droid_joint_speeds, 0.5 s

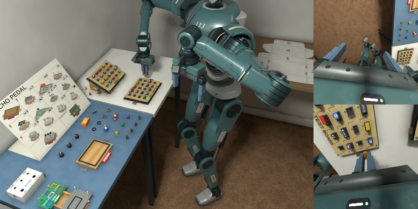R joints 85 69 -120 130 -116 66 18, 297 -274 903, 0 0 -100, 75 -66 0, 9. L joints 126 83 -93 128 -66 112 -105, 292 337 1209, 0 1 -100, 43 -90 0, 110. Torso joints 488. Base. Camera 618 1064 1817, -21 -73 -65, -95 31 -4

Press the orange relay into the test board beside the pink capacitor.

[-0.04, -0.80, 0.20, -0.33, 0.20, 0.08, 0.39, 1.00, 0.00, 0.00, 0.00, 0.01, 0.00, -0.01, 0.00, 0.00, 0.003, 0.000, 0.000, 0.000]
